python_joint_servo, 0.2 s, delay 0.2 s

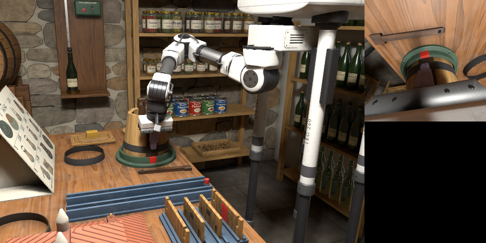R joints 67 105 -103 131 -96 87 -26, 596 -98 80, 0 -32 -95, 100 -1 0, 0. Torso joints 664. Base. Camera 893 978 502, -34 -90 -29, -94 35 2
arm.servo_j([1.176, 1.828, -1.800, 2.292, -1.668, 1.521, -0.460])
arm.gripper.move(0.000)
torso.move(0.664)
base.move(0.000, 0.000, 0.000)

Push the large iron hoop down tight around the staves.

arm.servo_j([1.174, 1.812, -1.822, 2.281, -1.690, 1.503, -0.464])
